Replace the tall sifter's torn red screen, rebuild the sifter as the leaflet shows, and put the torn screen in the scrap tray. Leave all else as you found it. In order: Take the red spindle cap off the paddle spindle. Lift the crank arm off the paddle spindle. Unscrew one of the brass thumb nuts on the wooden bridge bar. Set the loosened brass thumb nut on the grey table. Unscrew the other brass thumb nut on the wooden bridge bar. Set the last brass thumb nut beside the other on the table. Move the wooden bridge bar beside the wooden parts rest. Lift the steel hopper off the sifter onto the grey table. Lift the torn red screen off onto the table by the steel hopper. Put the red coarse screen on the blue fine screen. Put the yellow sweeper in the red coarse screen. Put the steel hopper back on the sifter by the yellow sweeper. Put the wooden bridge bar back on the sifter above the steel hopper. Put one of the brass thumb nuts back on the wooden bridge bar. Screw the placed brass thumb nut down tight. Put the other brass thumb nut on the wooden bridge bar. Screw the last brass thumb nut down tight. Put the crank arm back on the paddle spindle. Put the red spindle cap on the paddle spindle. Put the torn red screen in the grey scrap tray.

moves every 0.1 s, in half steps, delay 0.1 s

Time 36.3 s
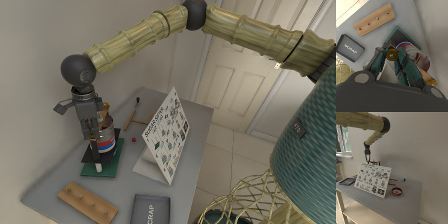C538 R447615354500600500458500591026e529522436

hold
hold
hold
R500500500500500500500
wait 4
R500500500500502500510
R500500500500502500509
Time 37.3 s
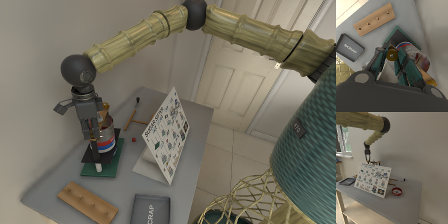C538 R447615354500600500457500590026e529522436

hold
hold
R501500496500522500500e498466487
R501500496500562500500e494418462
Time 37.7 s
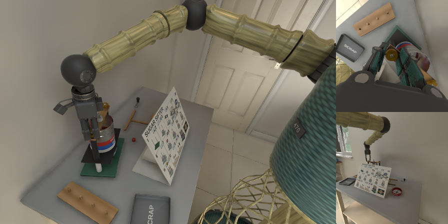C538 R447615354500600500460501592035e529522436

R499498497500592500500e495416458
R500498500500602500500
R501500503500604500500
R499498502500604500500e499472483
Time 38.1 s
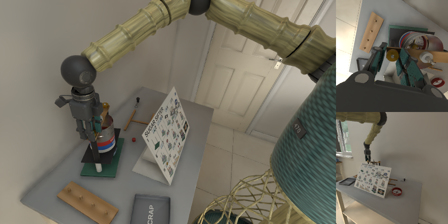C538 R447615354500600500525500597035e528507429

R500498500498604499500
R501500498499604497500
R501498498501606498500e497474476
R501498498500608500500
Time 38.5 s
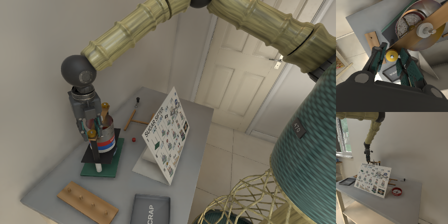C538 R447615354500600500586500550035e527501425

R500500500500608500500e500470475
R500498500500610500500
R501500498500608500500
R501498498500608500500e501466466
